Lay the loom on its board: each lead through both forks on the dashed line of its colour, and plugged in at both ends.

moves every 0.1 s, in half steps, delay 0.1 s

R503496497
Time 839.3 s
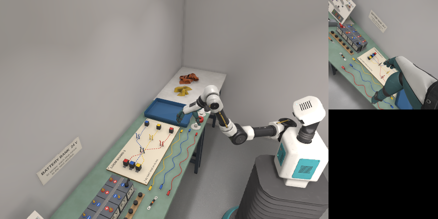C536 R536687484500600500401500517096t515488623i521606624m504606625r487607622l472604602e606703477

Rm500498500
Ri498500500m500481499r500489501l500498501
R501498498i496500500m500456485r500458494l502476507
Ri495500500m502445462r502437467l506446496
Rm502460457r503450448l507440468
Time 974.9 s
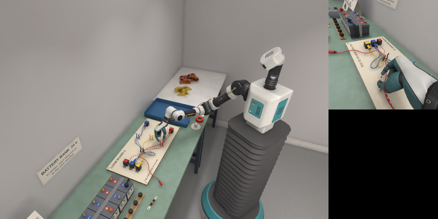C536 R493771535511591460403501476009t515530625i515564625m507544574r490540566l478539560e586738590

hold
hold
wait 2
B500500501
B502500509
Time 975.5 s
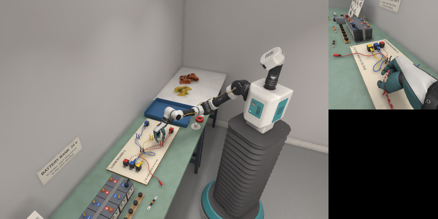C536 R493771533511590458403500474009t515530625i515564625m507544574r490540566l478539560e586738590

B506500525
B511500542
B514500555
B517500564
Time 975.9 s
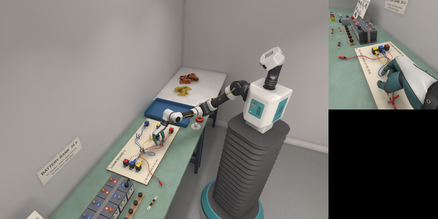C536 R490770513515590459407500464009t515530625i515564625m507544574r490540566l478539560e576738580

B518500567
B517500566
B514500559
B512500548
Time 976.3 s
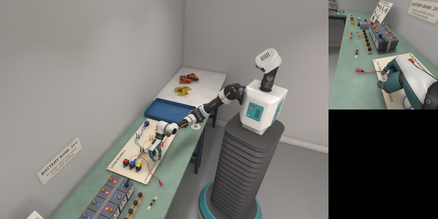C536 R489771477523590464415500447009t515530625i515564625m507544574r490540566l478539560e561738559

B508500533
B504500515
hold
hold
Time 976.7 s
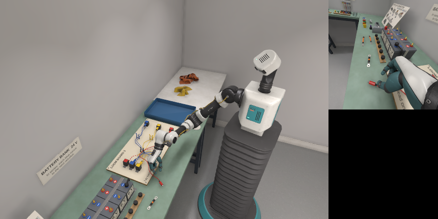C536 R490771466525590465419500442009t515530625i515564625m507544574r490540566l478539560e557738552

hold
hold
hold
R507520490
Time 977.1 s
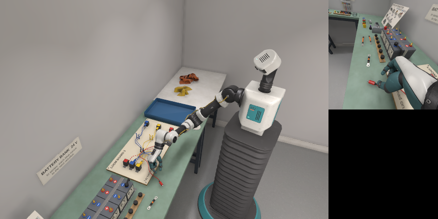C536 R490771466525590465419500442009t515530625i515564625m507544574r490540566l478539560e557738552

R513542483
R521568475
R523576471
R521574475
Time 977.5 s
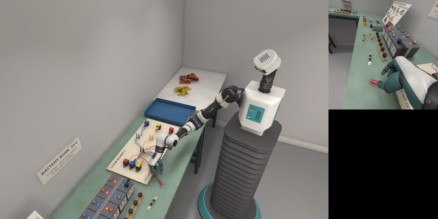C536 R493780463525590465419500442009t515530625i515564625m507544574r490540566l478539560e562743546

R513560483
R508542492
R504528498
R502512500
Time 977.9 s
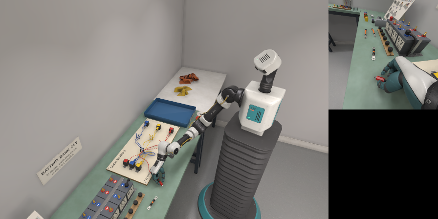C536 R495792460525590465419500442009t515530625i515564625m507544574r490540566l478539560e566745541

hold
R502498500500498500500
Rt499500500
hold
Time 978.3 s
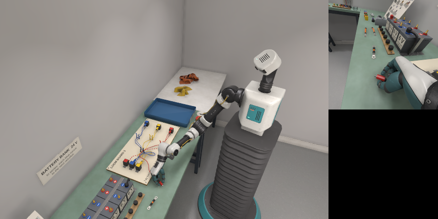C536 R495793460526590465419500441009t516530625i515564625m507544574r490540566l478539560e565745541

hold
Rt499505500i500496500
R502496502
Rt499506500i500495500
Rt500506499i501495500
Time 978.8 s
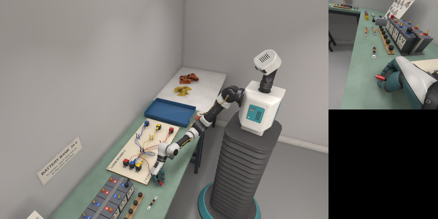C536 R495793460526590465419500441005t515533625i515561625m507544574r490540566l478539560e565745541

Ri501496499
Rt501511496i502490496m500500498r500501498l501501498
Rt501517494i502484494m500500497r500500497
Rt501512496i502489496m500500497l501500497
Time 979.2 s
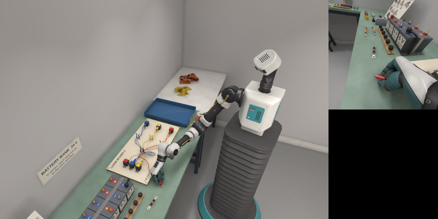C536 R495793460526590465419500441002t516535625i516560625m507544573r490541565l479539559e565745541

Rt500507498i501494498m500500497r500500497l500500497
Rm500500497r500500497
Rm500500497r500500497l500500498
Ri501493498m500500497r500500497l500501498
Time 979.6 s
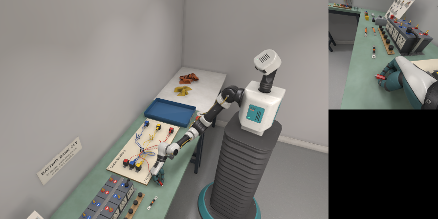C536 R495793460526590465419500441002t515535624i516560625m507544569r490540561l479540555e565745541

hold
Rt501506498m500500497r499501498l500501498
R502488500
R502472500
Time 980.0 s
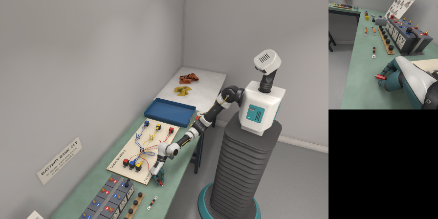C536 R495792460526590465419500441003t515535624i516560625m507544565r490541558l478541553e565745541

R502456500t501507498m500501499r500501499l500501499
R504448500
R504448498
R502452498
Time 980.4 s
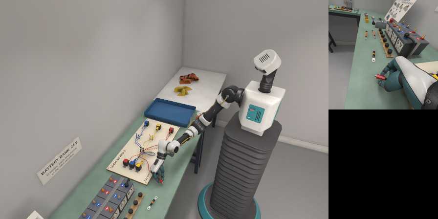C536 R495784460526590465419500441003t515535624i516560625m507545564r490542557l478542552e564744543

R502464500
hold
hold
hold
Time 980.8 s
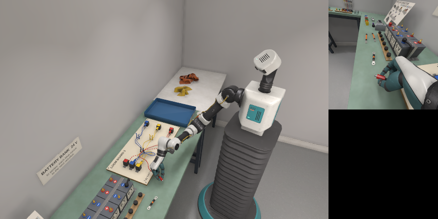C536 R495780460526590465419500441003t515535624i516560625m507545564r490542557l478542552e563743544

R497496512500512500500
R489494525500524500500
R484494537500534502500
R482494539500538502500
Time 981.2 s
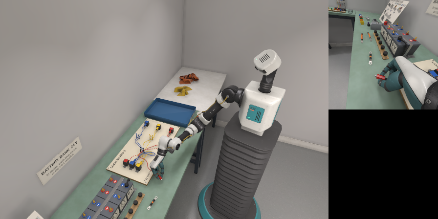C536 R492780464521590462412500452003t515535624i516560625m507545564r490542557l478542552e564744548

R484494541500540500500
R484494541500540500500
R482494539500540500500
R482496539500540500500
